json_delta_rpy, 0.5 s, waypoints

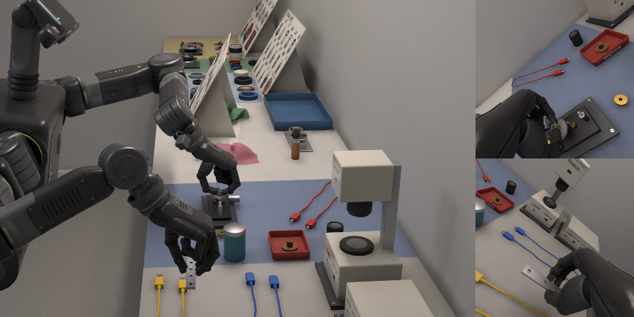R 405 -455 127, 0 0 -100, 100 -3 0, 10, tips 15 34 124, 23 59 125, 6 59 125, -10 38 58, -22 41 51. L 489 0 49, 0 0 -100, -100 2 0, 1, tips 18 -34 107, 19 -54 109, 7 -45 63, -10 -43 56, -22 -42 51. Base. Camera 380 -1491 733, 9 93 -37, 99 -10 0

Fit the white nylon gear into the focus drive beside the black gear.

{"right": {"position": {"x": 0.1, "y": -0.2, "z": -0.1}, "grip": 0.00, "thumb": {"thumb_x": 1.7, "thumb_y": 22.6, "thumb_z": -8.8}, "index": {"index_x": -1.6, "index_y": -10.1, "index_z": -3.5}, "middle": {"middle_x": -0.6, "middle_y": -11.6, "middle_z": -5.6}, "ring": {"ring_x": -0.1, "ring_y": -0.1, "ring_z": 0.0}, "little": {"little_x": 0.7, "little_y": -0.8, "little_z": 0.4}}, "left": {"position": {"x": -0.3, "y": 0.1, "z": -12.6}, "thumb": {"thumb_x": 0.5, "thumb_y": -6.7, "thumb_z": -3.5}, "index": {"index_x": 1.2, "index_y": 9.3, "index_z": -5.8}, "middle": {"middle_x": 0.0, "middle_y": 0.7, "middle_z": -0.4}, "ring": {"ring_x": -0.2, "ring_y": -0.3, "ring_z": -0.1}, "little": {"little_x": 0.7, "little_y": 0.8, "little_z": 0.7}}}
